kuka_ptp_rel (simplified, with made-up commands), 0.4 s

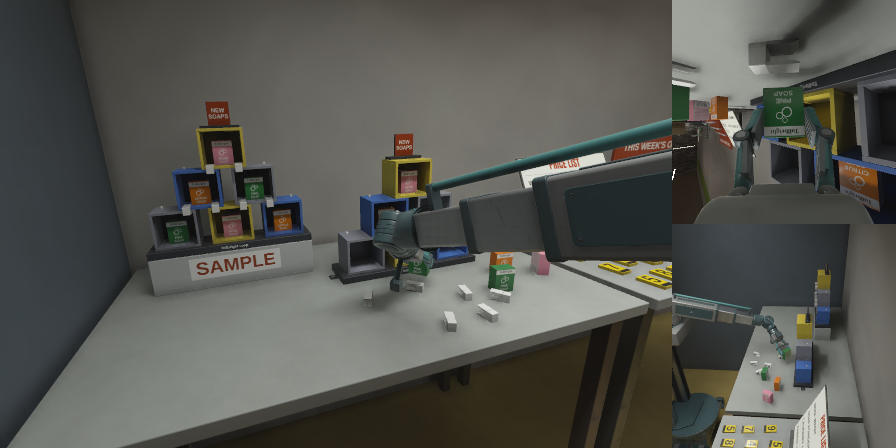R joints -13 72 89 90 -59 -57 89, 767 -3 70, 54 -61 -58, 74 67 0, 50. Torso joints 706. Base. Camera 77 427 400, 92 -28 -27, -30 -95 -4

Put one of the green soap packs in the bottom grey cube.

PTP_REL {A1 0.29, A2 -0.07, A3 -12.4, A4 -12.4, A5 7.70, A6 20.09, A7 -20.52}
GRIP(46.3)
